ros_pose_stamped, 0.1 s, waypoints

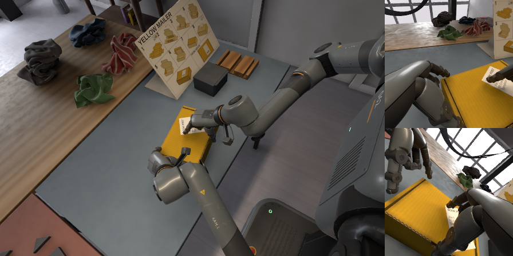R 504 -25 98, 16 3 -99, 97 19 16, 62, tips 17 -8 123, 28 97 126, 6 44 75, -13 40 67. L 531 104 98, 1 -56 -83, -99 -11 6, 71, tips 16 13 122, 29 -106 123, 6 -43 75, -13 -41 67. Base. Camera 230 311 794, 37 -41 -83, -83 -55 -10
right_pose: {position: {x: 0.5042, y: -0.0246, z: 0.0979}, orientation: {x: 0.633, y: 0.770, z: 0.062, w: 0.052}}
right_gripper: {position: 0.0625}
right_thumb: {thumb_x: 0.0166, thumb_y: -0.0084, thumb_z: 0.1232}
right_index: {index_x: 0.0282, index_y: 0.0973, index_z: 0.1261}
right_middle: {middle_x: 0.0056, middle_y: 0.0439, middle_z: 0.0750}
right_ring: {ring_x: -0.0131, ring_y: 0.0397, ring_z: 0.0669}
left_pose: {position: {x: 0.5310, y: 0.1043, z: 0.0980}, orientation: {x: 0.719, y: -0.631, z: 0.198, w: 0.214}}
left_gripper: {position: 0.0712}
left_thumb: {thumb_x: 0.0164, thumb_y: 0.0130, thumb_z: 0.1216}
left_index: {index_x: 0.0291, index_y: -0.1059, index_z: 0.1234}
left_middle: {middle_x: 0.0056, middle_y: -0.0435, middle_z: 0.0751}
left_ring: {ring_x: -0.0131, ring_y: -0.0405, ring_z: 0.0667}
base: {forward: 0.0000, left: 0.0000, turn_left: 0.000}

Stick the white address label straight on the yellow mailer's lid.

right_pose: {position: {x: 0.5051, y: -0.0240, z: 0.0947}, orientation: {x: 0.633, y: 0.770, z: 0.061, w: 0.051}}
right_gripper: {position: 0.0623}
right_thumb: {thumb_x: 0.0165, thumb_y: -0.0082, thumb_z: 0.1232}
right_index: {index_x: 0.0288, index_y: 0.1013, index_z: 0.1244}
right_middle: {middle_x: 0.0056, middle_y: 0.0441, middle_z: 0.0752}
right_ring: {ring_x: -0.0131, ring_y: 0.0397, ring_z: 0.0670}
left_pose: {position: {x: 0.5522, y: 0.0968, z: 0.0998}, orientation: {x: 0.656, y: -0.712, z: 0.142, w: 0.207}}
left_gripper: {position: 0.0709}
left_thumb: {thumb_x: 0.0162, thumb_y: 0.0134, thumb_z: 0.1214}
left_index: {index_x: 0.0287, index_y: -0.1056, index_z: 0.1228}
left_middle: {middle_x: 0.0056, middle_y: -0.0435, middle_z: 0.0752}
left_ring: {ring_x: -0.0132, ring_y: -0.0406, ring_z: 0.0672}
base: {forward: 0.0001, left: 0.0000, turn_left: 0.001}
